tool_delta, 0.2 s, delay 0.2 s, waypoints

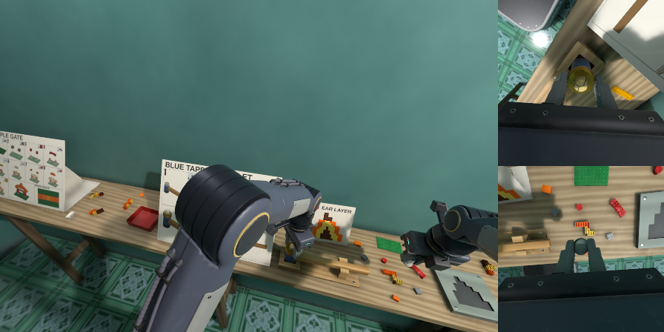R 439 540 299, 6 97 25, 97 0 -25, 19. L 136 597 367, 0 100 0, -32 0 95, 39. Base. Camera 681, 0 60 80, 100 0 0

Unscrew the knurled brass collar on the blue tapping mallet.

R500501500500500500481 L501500501501500500511 B500500500
